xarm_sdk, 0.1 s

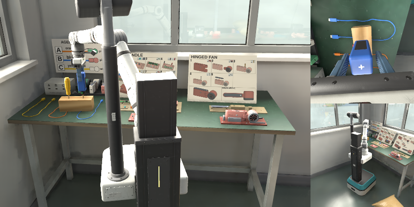R 569 341 196, 0 0 -100, -99 11 0, 60. Base. Camera -1085 115 682, 92 -11 -37, -12 -99 -1
arm.set_servo_cartesian([569.2, 341.2, 195.8, -179.9, 0.0, -96.2])
arm.set_gripper_position(462)
base.move(0.0, 0.0, 0.0)

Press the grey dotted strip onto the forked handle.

arm.set_servo_cartesian([569.2, 341.1, 195.3, -179.9, 0.0, -96.2])
